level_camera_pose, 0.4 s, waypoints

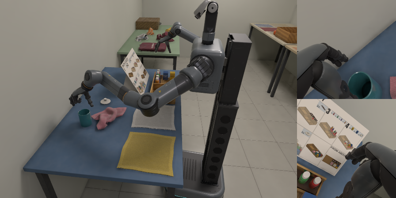R 120 524 1629, 0 100 0, -97 0 23, 96, tips 17 -13 122, 29 106 123, 6 107 125, -18 107 121. L -394 636 988, 0 100 1, 98 0 -20, 95, tips 16 9 123, 29 -102 125, 6 -103 125, -13 -40 67. Base. Camera 789, 0 52 85, 100 1 0
R530631657500600500403500523096t500500500i500500500m500500500r500500500 L401659497500600501598500480095t500500500i500500500m500500500r500500500 B500500500

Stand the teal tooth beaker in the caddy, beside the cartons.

L400676497500600501598500480095t500500501i500499500
